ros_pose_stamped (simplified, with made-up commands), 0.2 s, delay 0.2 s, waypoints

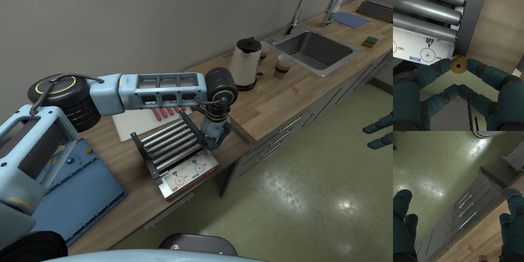R 327 -388 1071, 0 0 -100, 21 98 0, 112, tips 19 -66 131, 19 66 131, -19 66 131, -19 -66 131. L 426 -23 876, 0 0 -100, 80 -60 0, 13, tips 19 15 129, 19 -15 130, -19 -4 126, -19 5 126. Base. Camera 126 4 1346, 58 5 -81, 8 -100 0
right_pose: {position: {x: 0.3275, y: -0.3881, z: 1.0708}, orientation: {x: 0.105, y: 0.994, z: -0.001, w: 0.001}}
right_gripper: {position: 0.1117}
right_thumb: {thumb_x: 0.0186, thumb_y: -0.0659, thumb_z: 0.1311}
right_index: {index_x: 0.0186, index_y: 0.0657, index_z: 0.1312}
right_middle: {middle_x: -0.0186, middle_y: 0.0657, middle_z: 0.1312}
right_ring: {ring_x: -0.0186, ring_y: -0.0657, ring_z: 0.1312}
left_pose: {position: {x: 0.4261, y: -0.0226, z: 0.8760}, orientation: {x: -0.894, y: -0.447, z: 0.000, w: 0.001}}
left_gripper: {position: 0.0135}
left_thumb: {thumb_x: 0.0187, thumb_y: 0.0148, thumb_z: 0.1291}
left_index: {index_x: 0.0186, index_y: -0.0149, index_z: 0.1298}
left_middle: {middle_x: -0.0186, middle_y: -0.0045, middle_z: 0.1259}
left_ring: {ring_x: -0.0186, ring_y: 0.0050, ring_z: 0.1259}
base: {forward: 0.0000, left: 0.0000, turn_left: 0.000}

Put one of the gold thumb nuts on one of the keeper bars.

right_pose: {position: {x: 0.3277, y: -0.3874, z: 1.0709}, orientation: {x: 0.105, y: 0.994, z: -0.002, w: 0.002}}
left_pose: {position: {x: 0.4261, y: -0.0226, z: 0.8680}, orientation: {x: -0.894, y: -0.447, z: 0.003, w: 0.007}}
left_gripper: {position: 0.0000}
left_thumb: {thumb_x: 0.0187, thumb_y: -0.0124, thumb_z: 0.1148}
left_index: {index_x: 0.0186, index_y: 0.0270, index_z: 0.0979}
left_middle: {middle_x: -0.0186, middle_y: 0.0255, middle_z: 0.1021}
left_ring: {ring_x: -0.0186, ring_y: -0.0240, ring_z: 0.1030}
base: {forward: -0.0002, left: 0.0000, turn_left: 0.000}
